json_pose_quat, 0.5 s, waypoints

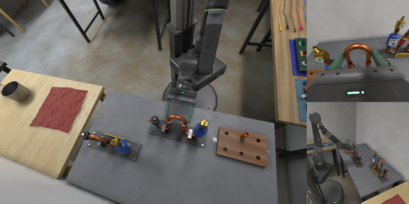R 323 -397 1014, 60 -71 -38, -76 -65 0, 86. Base. Camera 487 -522 1592, -44 13 -89, 54 83 -14
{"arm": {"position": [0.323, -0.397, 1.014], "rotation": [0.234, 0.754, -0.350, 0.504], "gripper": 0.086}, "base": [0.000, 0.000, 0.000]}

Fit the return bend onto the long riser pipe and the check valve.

{"arm": {"position": [0.321, -0.397, 1.013], "gripper": 0.076}}
